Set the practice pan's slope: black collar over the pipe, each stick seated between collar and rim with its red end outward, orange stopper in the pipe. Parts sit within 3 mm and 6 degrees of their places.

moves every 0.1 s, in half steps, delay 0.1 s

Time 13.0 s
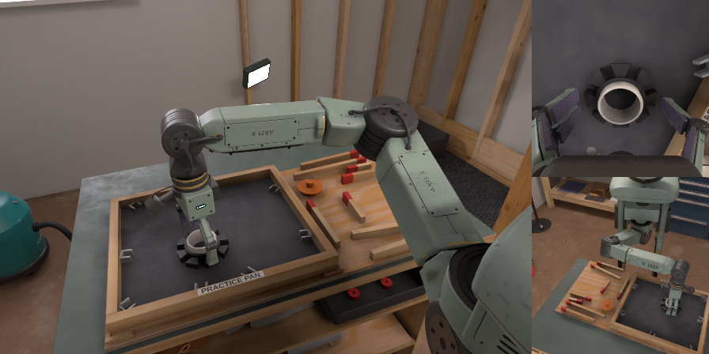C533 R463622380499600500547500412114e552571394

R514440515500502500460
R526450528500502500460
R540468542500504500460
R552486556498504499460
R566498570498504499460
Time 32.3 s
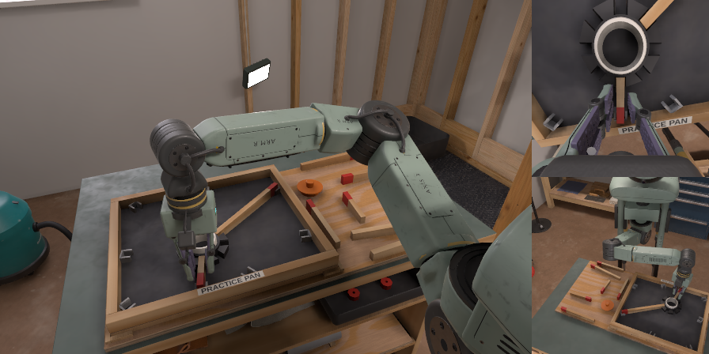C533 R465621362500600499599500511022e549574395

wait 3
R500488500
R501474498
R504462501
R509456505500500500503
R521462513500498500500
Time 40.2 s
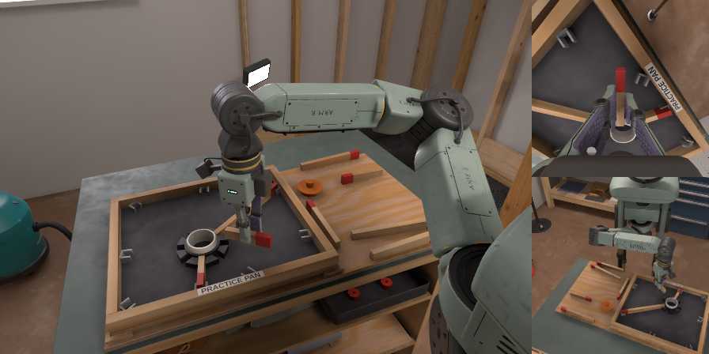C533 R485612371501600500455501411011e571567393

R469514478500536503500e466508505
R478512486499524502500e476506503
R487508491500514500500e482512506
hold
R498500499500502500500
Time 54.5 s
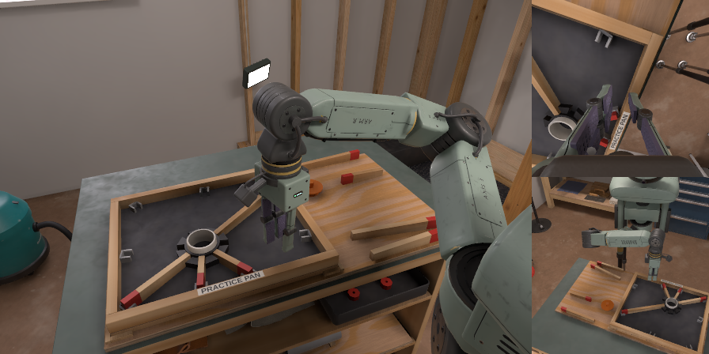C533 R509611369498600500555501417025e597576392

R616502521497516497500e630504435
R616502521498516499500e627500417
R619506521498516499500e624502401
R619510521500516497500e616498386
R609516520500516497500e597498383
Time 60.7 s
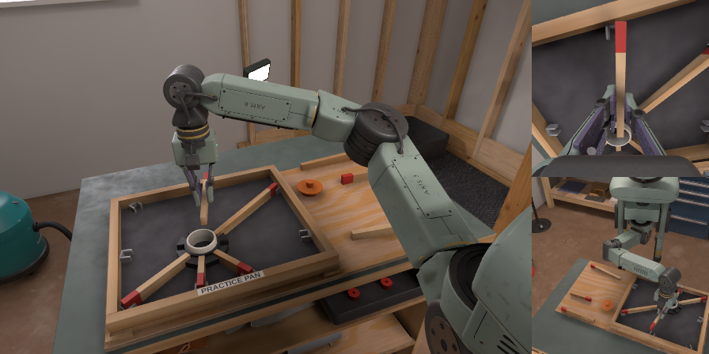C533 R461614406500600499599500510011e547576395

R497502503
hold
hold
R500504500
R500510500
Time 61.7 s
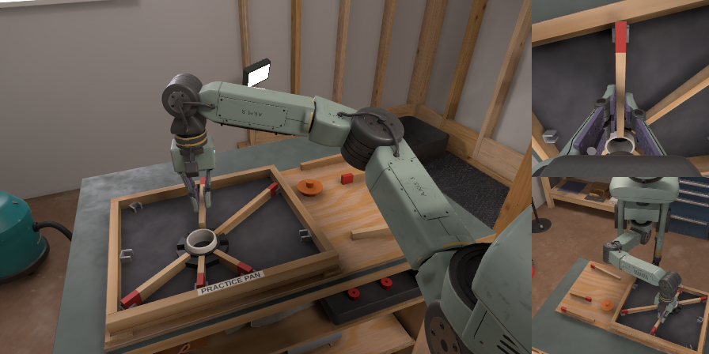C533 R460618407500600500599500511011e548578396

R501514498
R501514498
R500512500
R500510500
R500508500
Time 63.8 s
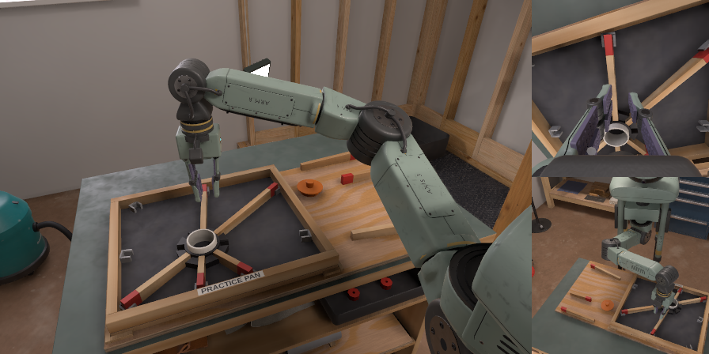C533 R467611410500600500600500502025e553574396

R586500532500532500500e584490504
R601500539498540499500e595492500
R605500540498542499500
R607500541498542499500
R608500540500542500500
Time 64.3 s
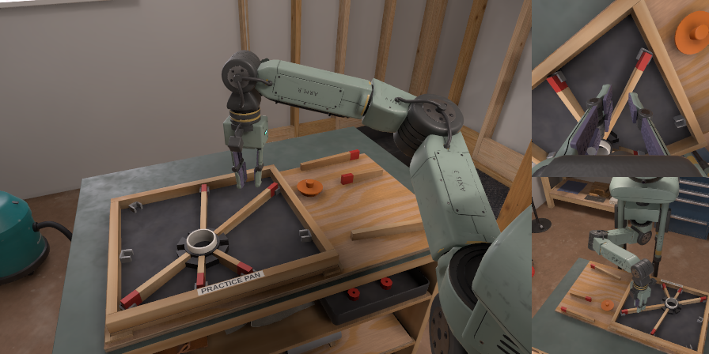C533 R493611419500600500594500467025e578572395

R608500540500542500500
R610500541498542499500
R611500543498544499500
R610502541498544499500
R605504540501542498500
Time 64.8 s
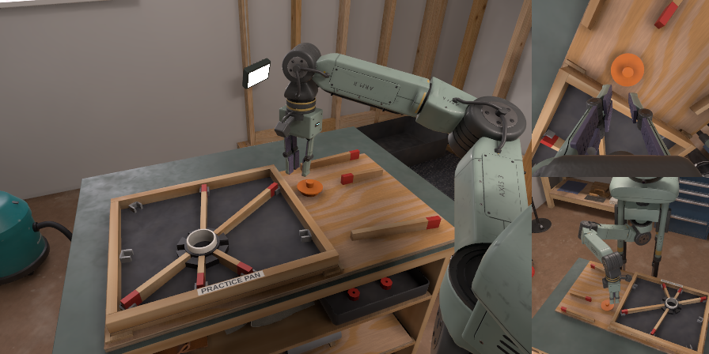C533 R523611430499600499574500432025e600572389

R610508541501542498500
R610512541498542499500
R601516539498540499500
R589518534501536498500
R576518528501530498500
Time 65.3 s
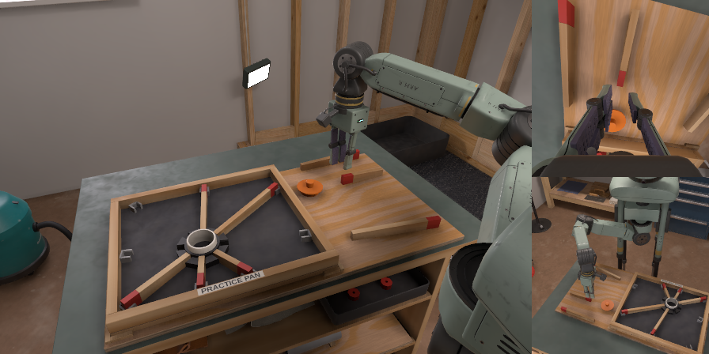C533 R551614441499600500543500410025e615574381

R560516522500522500500
R539514515500516500500
R522508508501510498500
R510504503
hold
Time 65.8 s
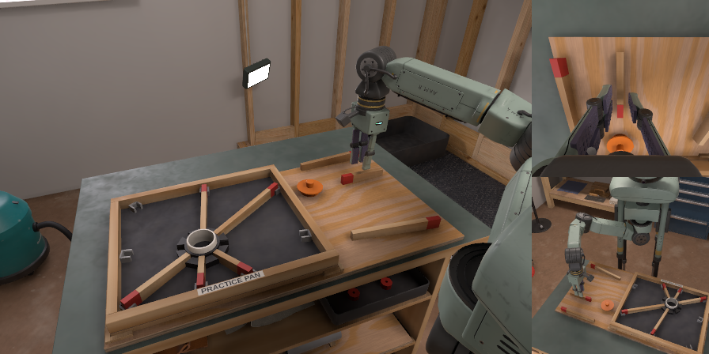C533 R561617444500600500531500405025e619576378

hold
hold
R498508499
R497518500
R499526502
R502528501
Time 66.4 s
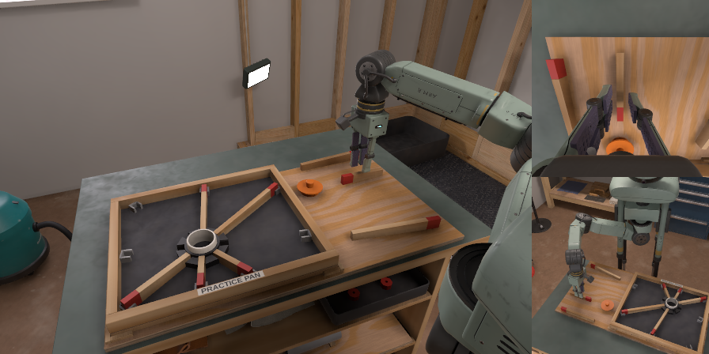C533 R560621444500600500531500405025e620577379

R500526500
R500522500
R500518500
R500512500
hold
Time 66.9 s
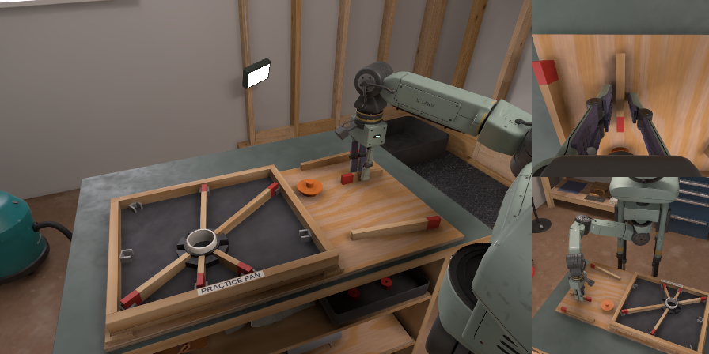C533 R560626444500600500531500405025e621580379

hold
R500500500500500500475
hold
hold
hold
hold
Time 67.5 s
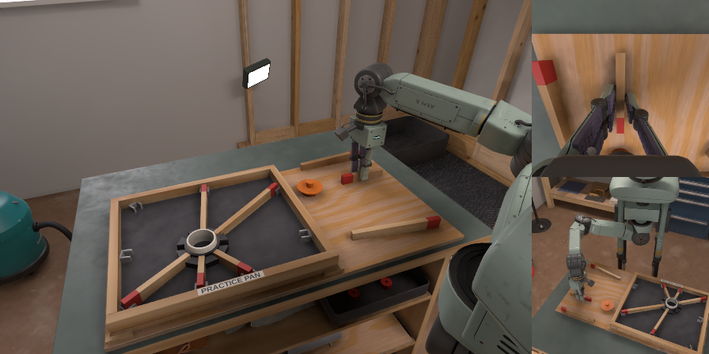C533 R560626444500600500531500405012e621580379

hold
hold
hold
hold
hold
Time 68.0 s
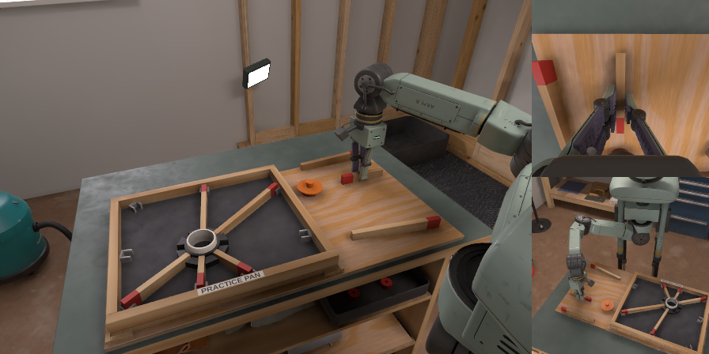C533 R560626444500600500531500405011e621580379

R500486500
R500470500
R500452500
R497440497
R487440491
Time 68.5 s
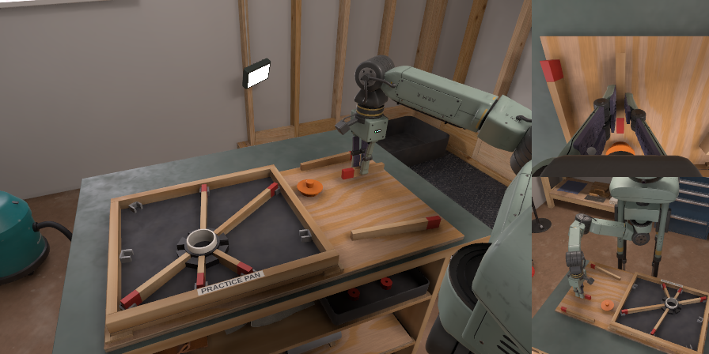C533 R560620444500600500531500405011e620577378

R473446485
R456466478500502500500e477472502
R441482468500504500500
R421494456500504500500
R405500448499504502500
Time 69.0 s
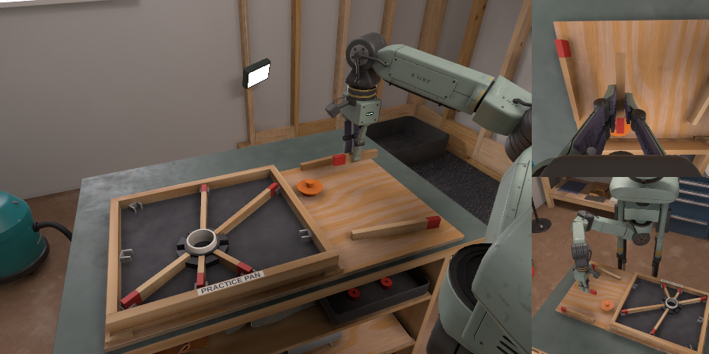C533 R549609438500600501530501404011e613569379

R396502443499506502500
R392500439499506502500
R389498439500506500500e442504534
R389500439e435506536
R392502442499504502500e431496528
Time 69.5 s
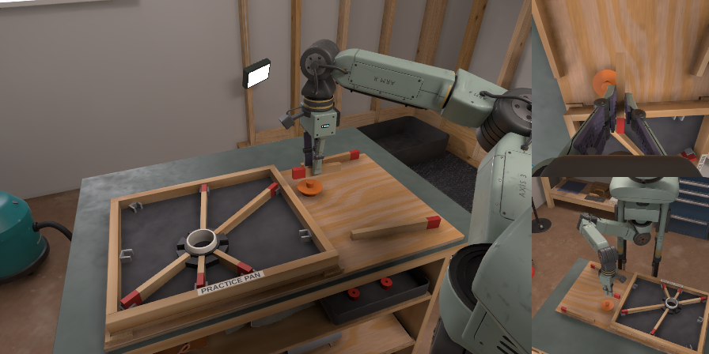C533 R520609422500600500525500403011e599567387

R393500440499506502500e424492524
R392500439500506500500e416510531
R390500440500506500500e410510525
R392500442
R390500440500504503500
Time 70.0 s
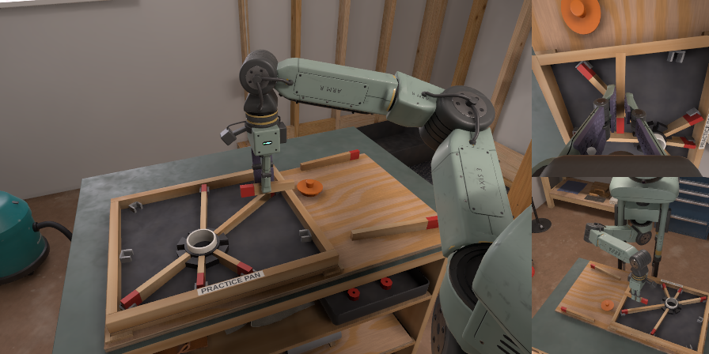C533 R491609406501600500520500402011e575567393

R389500439500506503500e400500503
R392502439502506501500e394516504
R389506439502504501500e390516496
R393510440500504500500e395508484
R398514444499506502500
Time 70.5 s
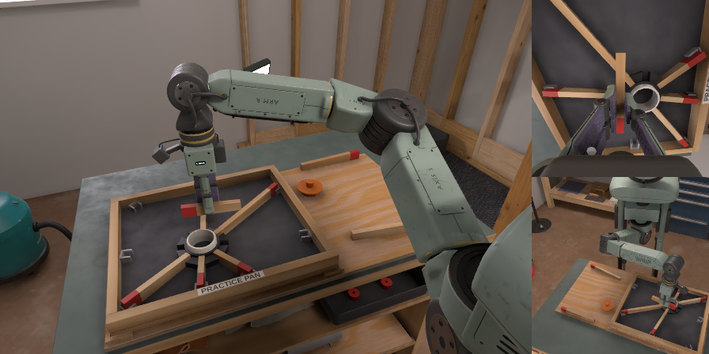C533 R461610390500600500516500401011e546569392

R408516450
R425518459502504501500
R442516469
R460510479500502503500
R476508488
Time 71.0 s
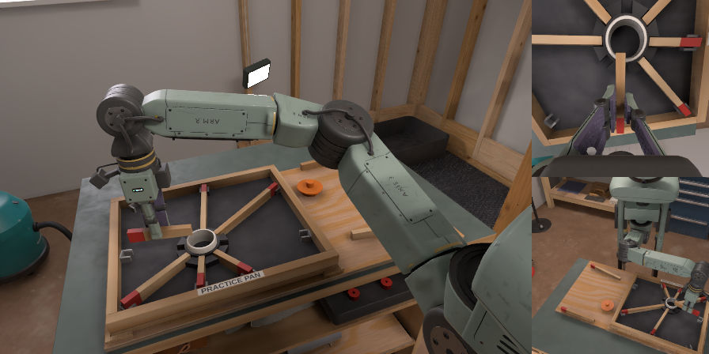C533 R440614378501600500512500401011e527570386

R488504495
hold
hold
hold
hold
R500504500
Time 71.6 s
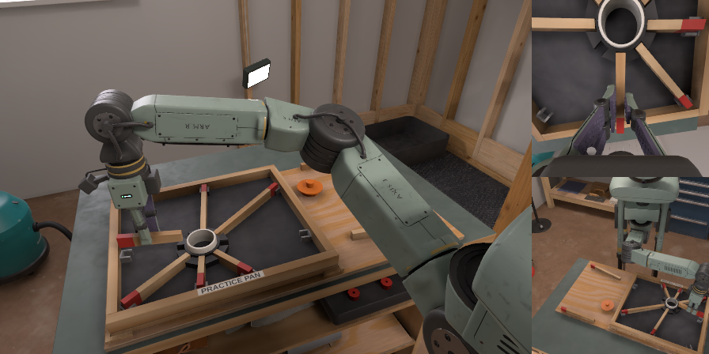C533 R438614377499600500511500401011e526571385

R500510500
R500516500
R500518500
R500518500
R500516500
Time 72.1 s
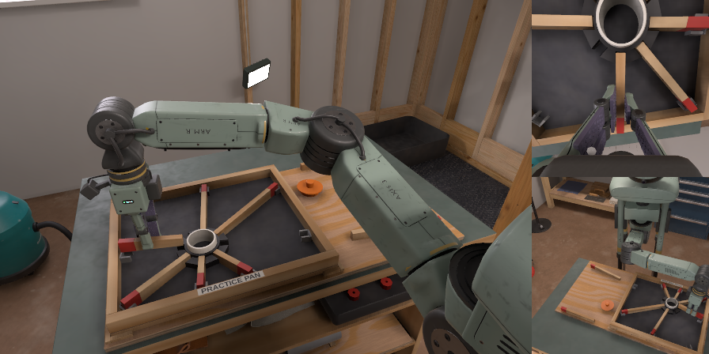C533 R438618377500600500511500401011e527573386

R500516500
R500514500
R500514500
R500512500
R500510500
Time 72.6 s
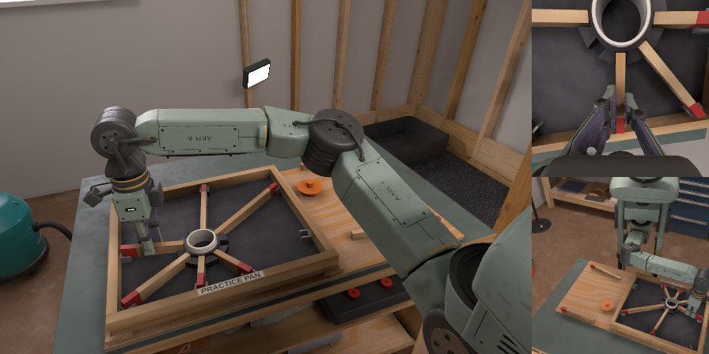C533 R438622377500600500511500401011e527574387

R500508500
hold
hold
R500500500500500500511
hold
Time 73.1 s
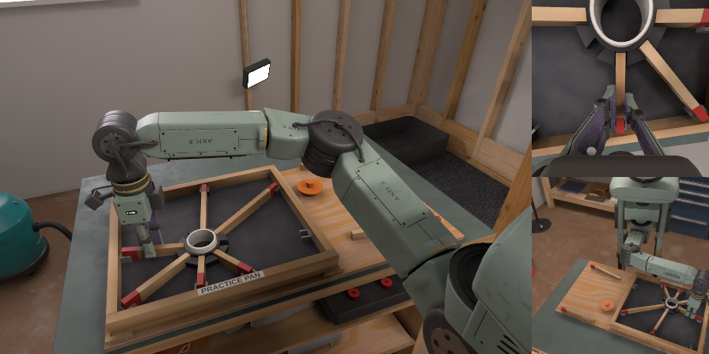C533 R438623377500600500511500401013e527575387

hold
hold
hold
hold
R500488500
R500474500
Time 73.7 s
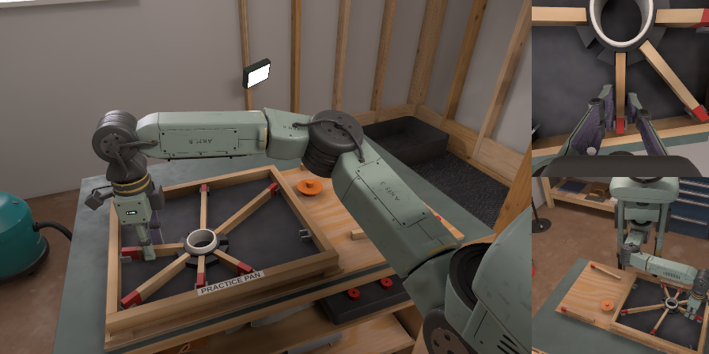C533 R438623377500600500511500401022e527575387

R502458501
R507450504500500500503
R515454513
R527466523
R541484535500498500500
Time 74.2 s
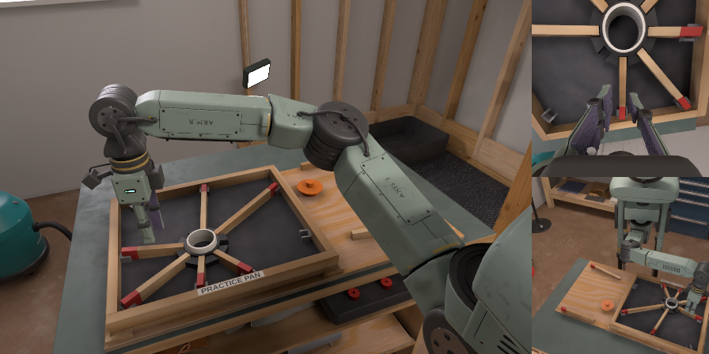C533 R441611380499600500511500401025e529569386

R553494548500496500500
R569498561500496500500
R580500569500496500500
R587502574500494497500
R587500577500494497500
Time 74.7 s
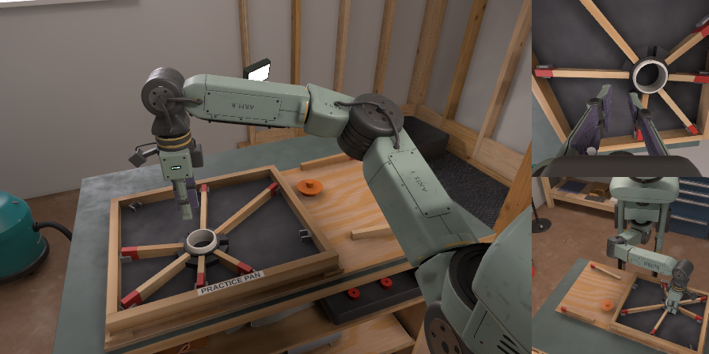C533 R460610396499600500516500401025e549570393

R588500578500494500500
R588500576500496500500
R590500577498496499500
R585500576498494499500
R587500577501494498500
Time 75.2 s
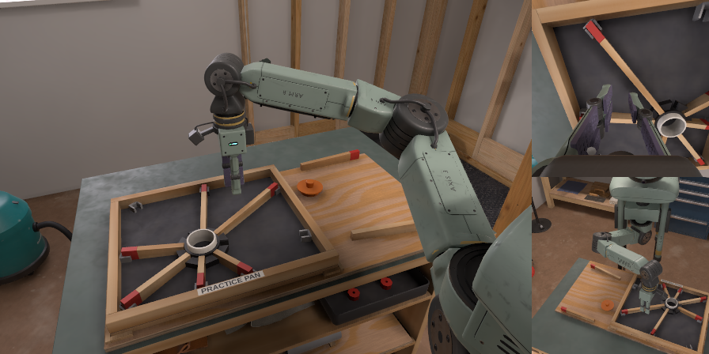C533 R484610417499600499521500402025e569572396

R588500576501496498500
R590500577501496498500
R587502577500494500500
R587502577500494500500
R588502578501496498500
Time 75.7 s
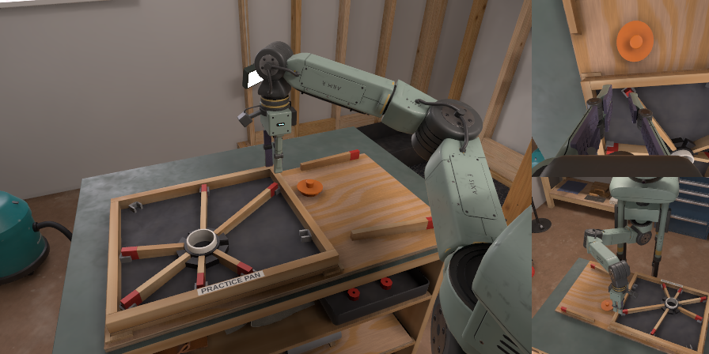C533 R508611438499600500525500403025e584575395

R588506576501496498500
R588512576501496498500
R581518572500494500500
R572518564
R562518553501496498500
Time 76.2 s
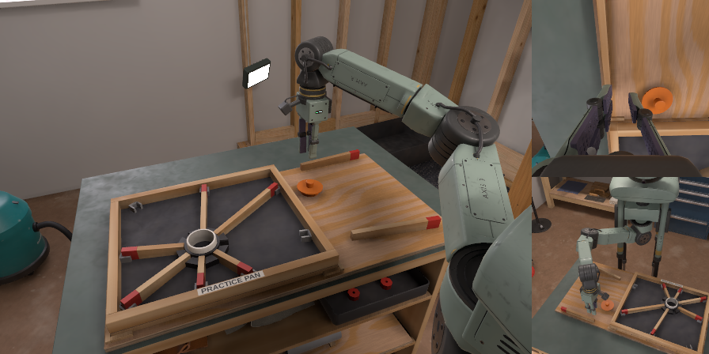C533 R531614457499600499529499404025e591579395

R549516542
R531514529
R518510518
R509506508
hold
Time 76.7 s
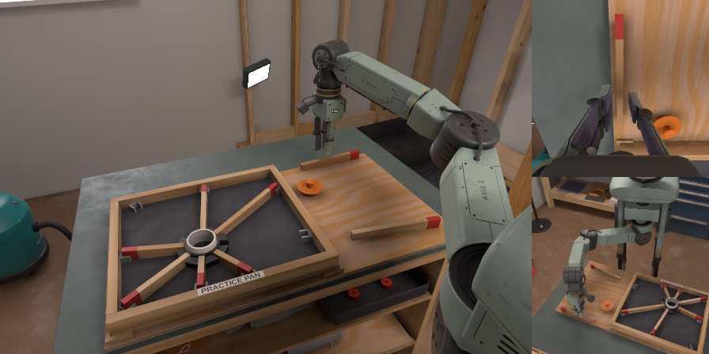C533 R539617464500600500530500405025e592581395

R498500499500498500500
hold
hold
R499508502
R499518502
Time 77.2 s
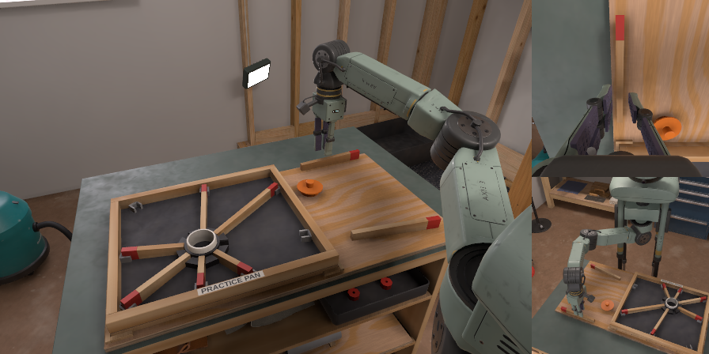C533 R539618464500600500531500405025e592581395

R500526500
R500528500
R500526500
R500524500
R502516501
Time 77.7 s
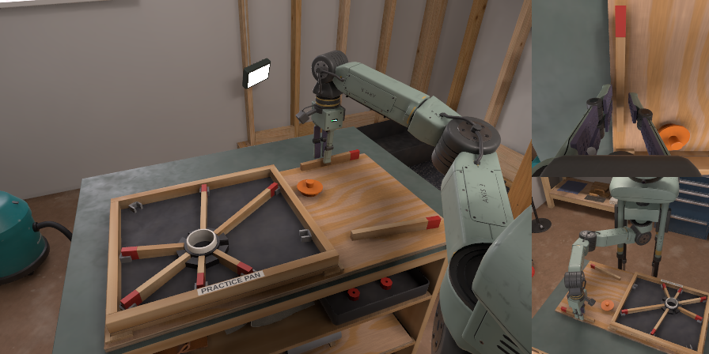C533 R539625464500600500531500405025e593584396

R502510501
hold
R500502500
R500500500500500500475
hold
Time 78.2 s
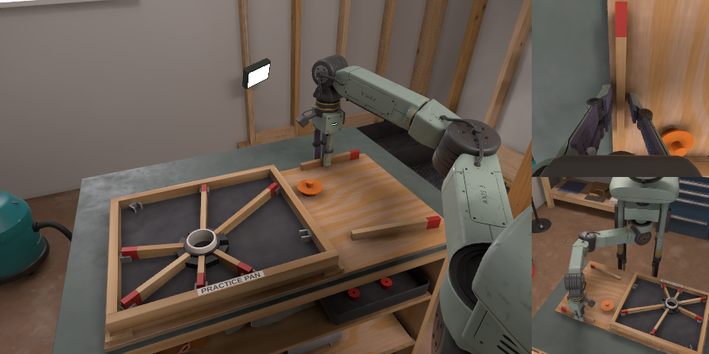C533 R539626464500600500531500405024e594585396

hold
hold
hold
hold
hold
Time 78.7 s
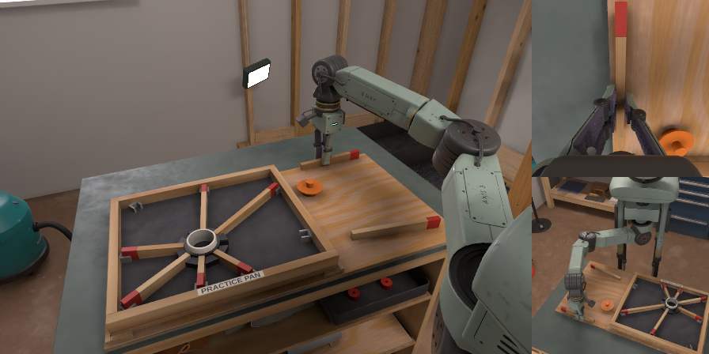C533 R539626464500600500531500405011e594585396

hold
hold
hold
R500486500
R500470500
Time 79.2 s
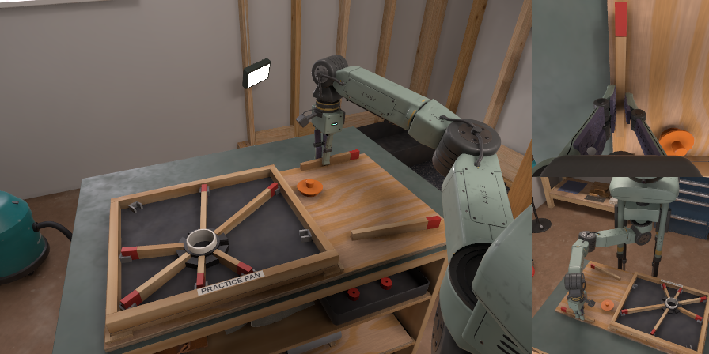C533 R539625464500600500531500405011e594585396

R500452497
R498442496
R492440488500502500500
R484446476
R476464458500502500500
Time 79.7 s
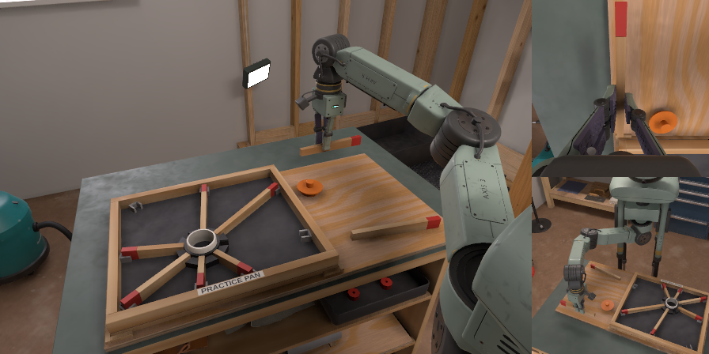C533 R537611462500600500530500405011e591577394

R467482443500504500500
R458496427500506500500
R446500412498506499500
R441500402497506500500
R441500400499508502500
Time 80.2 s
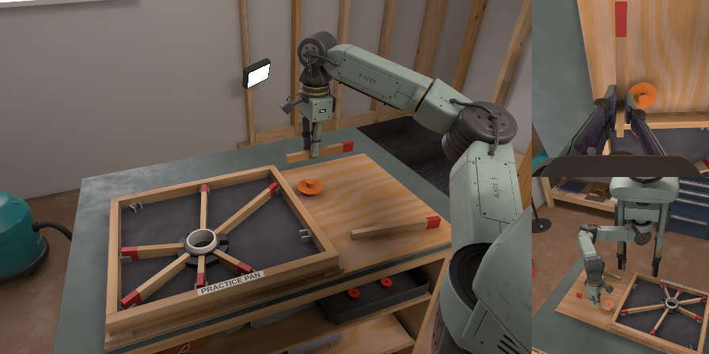C533 R524609441500600501526501403011e595575392

R441500397499508502500
R438500394497508500500
R437500396497508500500
R437502396499508502500
R440506398499508502500
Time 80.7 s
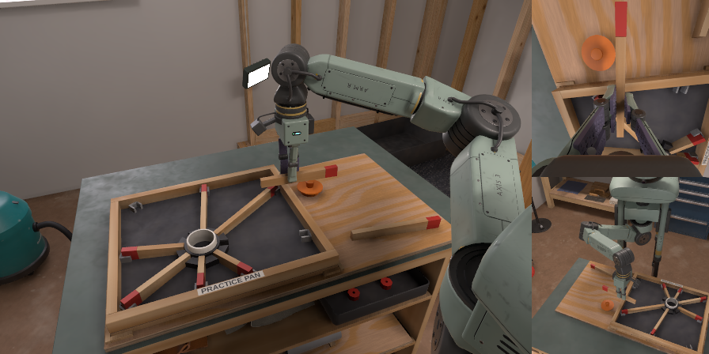C533 R508609413500600501518501402011e593570391

R440510398497506500500
R441514402497506500500
R446516412499506502500
R456516428499506502500e459516517
R464516443e461528521
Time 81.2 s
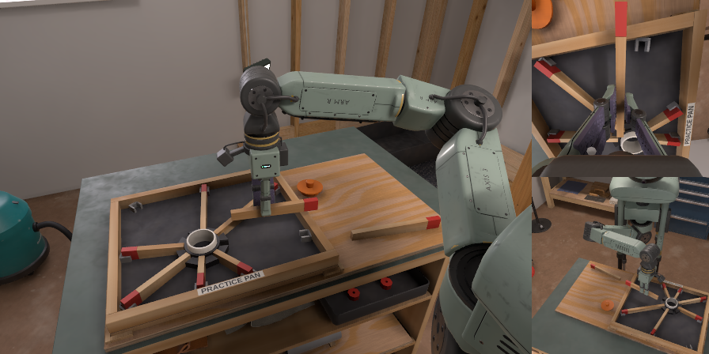C533 R494612389500600501513501401011e583568392

R476512464499502502500e472514511
R487508475500502500500e485502503
hold
R498502499
hold
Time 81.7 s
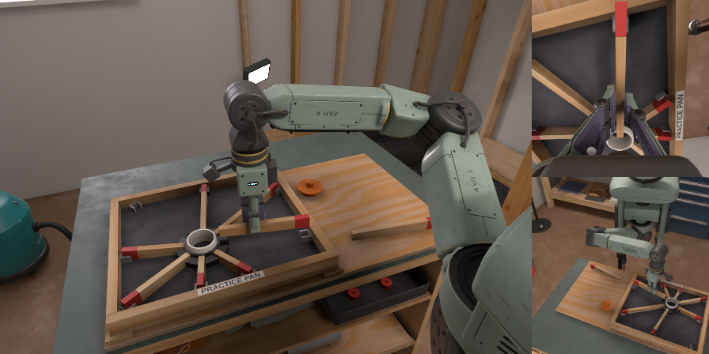C533 R490614383500600500511500401011e579570394

hold
R500504500
R500508500
R500514500
R500518500
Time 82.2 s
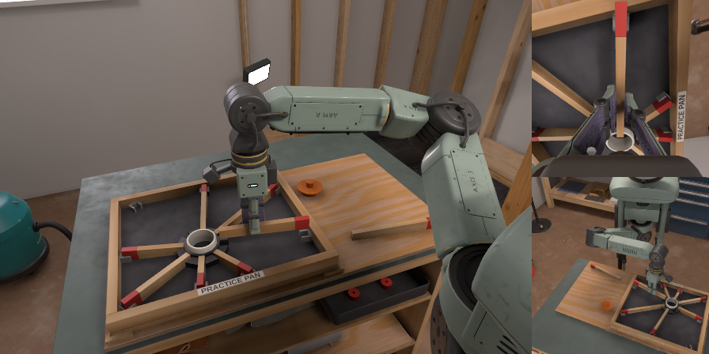C533 R490616383500600500511500401011e579571394

R500518500
R500518500
R500516500
R500514500
R500512500
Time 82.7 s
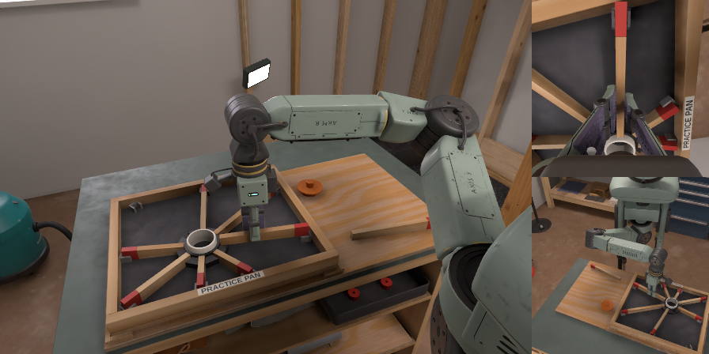C533 R490621383500600500511500401011e579573395

R500512500
R500510500
R500508500
hold
hold
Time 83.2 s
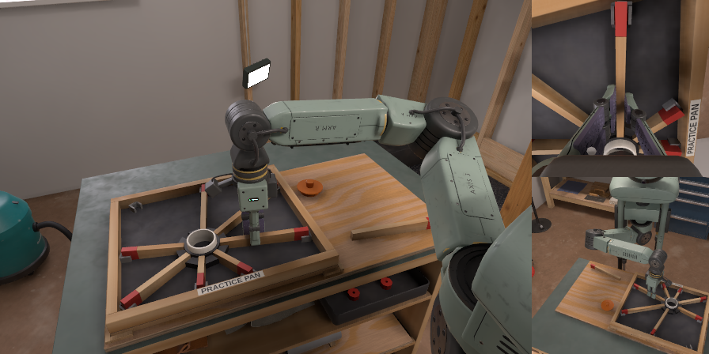C533 R490623383500600500511500401011e579574395

hold
R500500500500500500511
hold
hold
hold
hold
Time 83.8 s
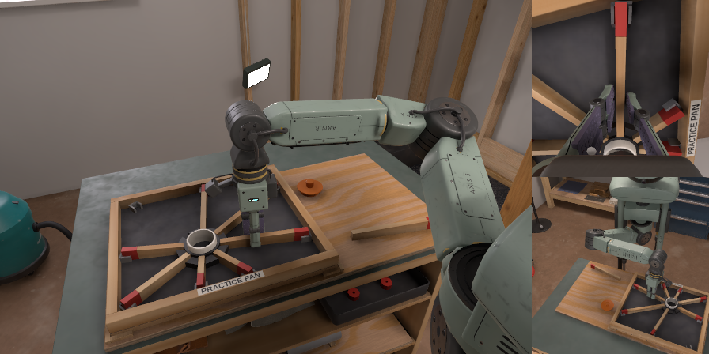C533 R490623383500600500511500401022e579574395

hold
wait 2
R500488500
R500474500
R501458498
R506450500500500500503
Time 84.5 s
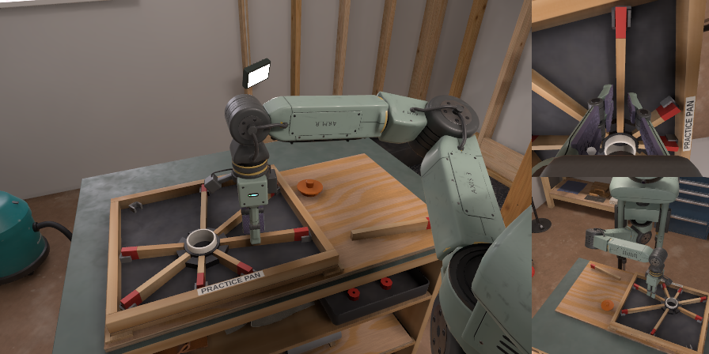C533 R490618383500600500511500401022e579572395

R519454503500500500503
R536468504
R556484506
R572494509500498500500
R589498510
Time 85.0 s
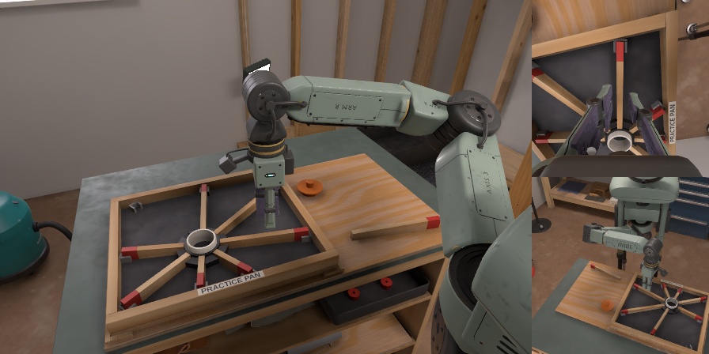C533 R500611384499600500512500401025e586570392

R604500510498498499500
R613502513
R616504512498498499500e608520448
R616508512e608510432
R616512512500498497500e605496414
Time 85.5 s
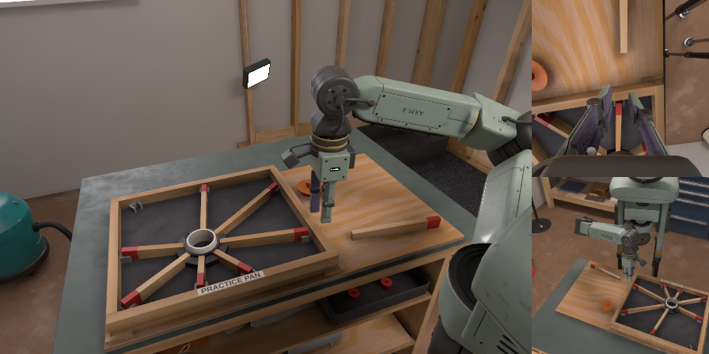C533 R532611387499600500513500401025e619577379

R609516512e593500413
R597518510e578498412
R579518510500498500500e557506430
R563516507e543518450
R541514504e526510467
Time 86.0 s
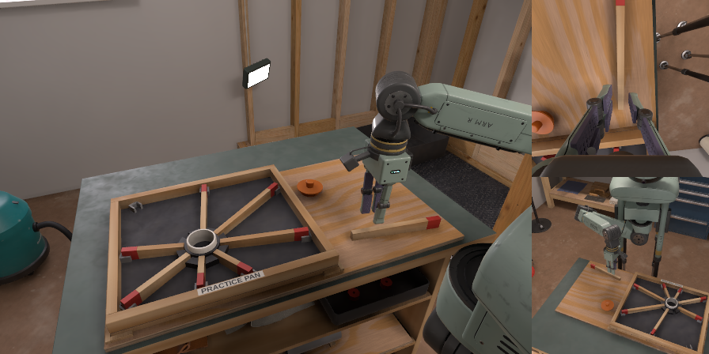C533 R556616390499600500515500401025e638579359

R526510504e514498475
R511504502e503492487
hold
hold
R502508501
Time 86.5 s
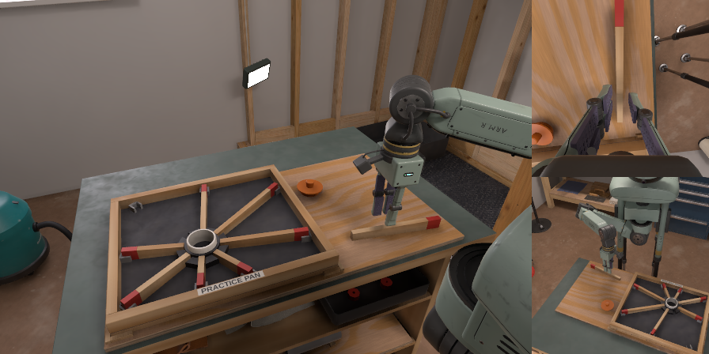C533 R560617390499600500515500401025e640578355

R502518501
R500526503
R500528500
R500528500
R500522500500498500500
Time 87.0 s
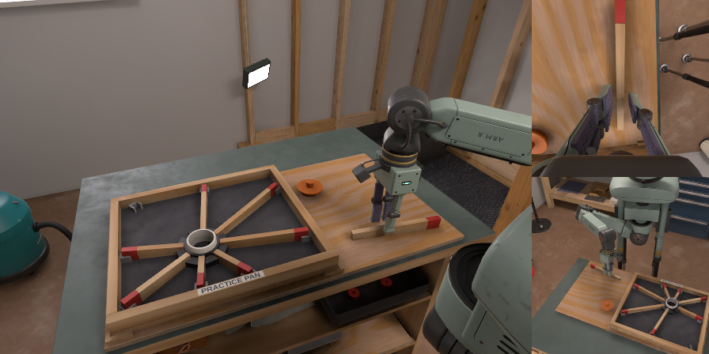C533 R560623390499600500515500401025e641582355

R500516500
R500510500
R500506500
hold
hold
